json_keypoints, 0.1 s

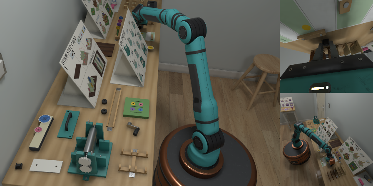R 164 -973 826, -27 -58 -76, 91 -42 0, 22. Camera 801 752 1783, -28 -69 -66, -95 30 9
{"arm": {"points": [197.2, -902.9, 917.4, 145.3, -964.4, 825.9, 183.2, -981.9, 825.7]}}

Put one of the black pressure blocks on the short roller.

{"arm": {"points": [196.3, -903.1, 929.5, 154.1, -969.1, 838.0, 172.5, -977.5, 837.9]}}
